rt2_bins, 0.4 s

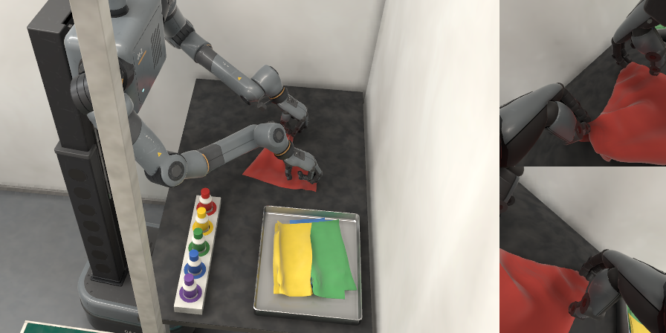R 562 75 36, 1 0 -100, 99 16 1, 55, tips 17 11 124, 27 82 125, 6 83 125, -13 40 67. L 505 246 62, 0 -1 -100, -100 -2 0, 0, tips 16 -35 122, 24 -49 124, 6 -52 122, -14 -43 56. Base. Camera 650 -1233 1492, -13 66 -74, 98 22 2

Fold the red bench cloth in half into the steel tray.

0 128 128 125 128 128 128 107 128 128 128 128 128 128 128 128 128 128 128 128 128 128 128 128 128 128 255 128 128 128 128 128 128 128 128 128 128 128 128 128 128 128
